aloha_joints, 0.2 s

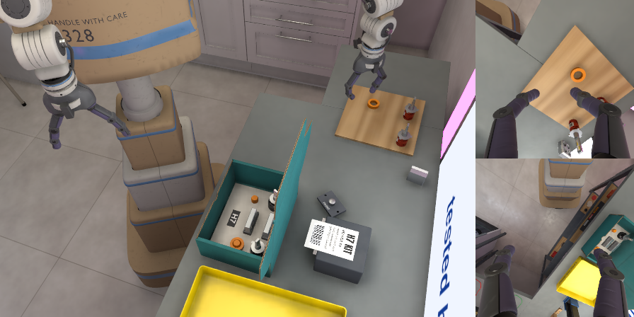R joints 118 0 -95 92 -84 28 92, 343 -51 338, 0 0 -100, 0 100 0, 126, tips 0 -74 146, 0 74 147. L joints 89 105 -117 85 -60 3 -11, 128 664 94, 2 0 -100, -16 99 -1, 50, tips 0 34 146, 0 -33 147. Torso joints 613. Base. Camera 950 209 985, -60 4 -80, 17 98 -7
[1.552, 1.837, -2.046, 1.479, -1.056, 0.057, -0.184, 0.40, 0.000, 0.034, 0.146, 0.000, -0.033, 0.147, 2.062, 0.005, -1.656, 1.604, -1.470, 0.483, 1.603, 1.00, 0.000, -0.074, 0.146, 0.000, 0.074, 0.147, 0.613, 0.000, 0.000, 0.000]

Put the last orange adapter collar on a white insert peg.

[1.512, 1.765, -2.116, 1.277, -0.973, 0.175, -0.270, 0.40, 0.000, 0.034, 0.146, 0.000, -0.032, 0.147, 2.062, 0.006, -1.656, 1.605, -1.470, 0.483, 1.603, 1.00, 0.000, -0.074, 0.146, 0.000, 0.074, 0.147, 0.613, 0.000, 0.000, 0.000]
